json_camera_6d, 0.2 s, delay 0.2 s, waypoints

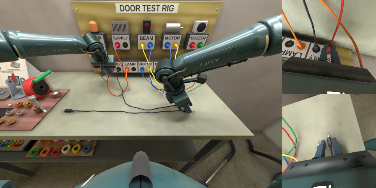R 197 58 409, 58 62 53, 0 65 -76, 24. L -186 -138 574, 0 26 97, -100 0 0, 11. Base. Head 0 40. Camera 334, 0 -77 -64
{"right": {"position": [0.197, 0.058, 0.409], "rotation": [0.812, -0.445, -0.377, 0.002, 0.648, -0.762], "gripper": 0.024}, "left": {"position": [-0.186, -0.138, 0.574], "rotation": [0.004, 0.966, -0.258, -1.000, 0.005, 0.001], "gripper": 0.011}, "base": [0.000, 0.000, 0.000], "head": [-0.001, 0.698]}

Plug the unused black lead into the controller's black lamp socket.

{"right": {"position": [0.197, 0.068, 0.417], "rotation": [0.813, -0.442, -0.378, -0.003, 0.647, -0.762], "gripper": 0.024}, "left": {"position": [-0.187, -0.147, 0.586], "rotation": [0.004, 0.966, -0.259, -1.000, 0.005, 0.001], "gripper": 0.000}, "base": [0.000, 0.000, 0.000], "head": [-0.003, 0.697]}
